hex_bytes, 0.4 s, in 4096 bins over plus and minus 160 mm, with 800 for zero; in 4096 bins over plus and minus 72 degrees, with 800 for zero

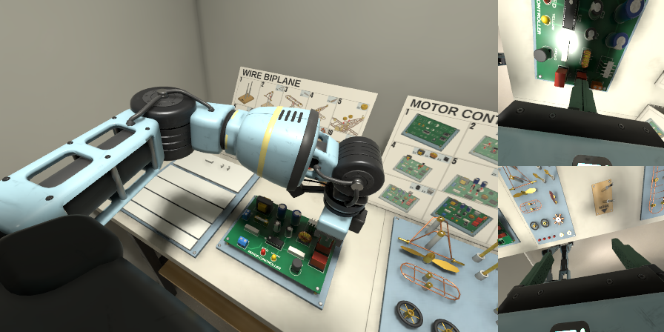R 491 170 -17, 0 100 0, 85 0 -52, 110. L 165 436 260, 1 100 0, 52 -1 86, 0. Base. Head 31 41. Camera 492, 0 66 75, 100 0 0

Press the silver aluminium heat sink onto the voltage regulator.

8008008008008008000008C67DC51B8008027F9A2E800800800800800
